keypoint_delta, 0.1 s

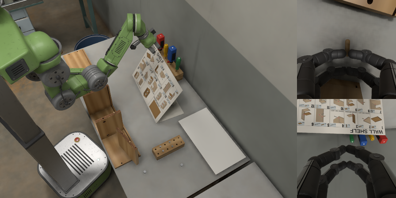R 33 949 991, 39 87 31, -50 -8 86, 0, tips 18 -7 146, 18 6 146, -18 7 146, -18 -6 146. L -314 1376 963, 1 100 0, 77 -1 64, 2, tips 18 10 130, 18 -8 130, -18 -6 129, -18 6 130. Base. Camera 1389, 0 82 57, 100 0 0

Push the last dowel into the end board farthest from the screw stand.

R500500500t500502499i500496499m500496498r500503498 L501491501495500496502500502t500497498i500504497m500504498r500496498 B500500500
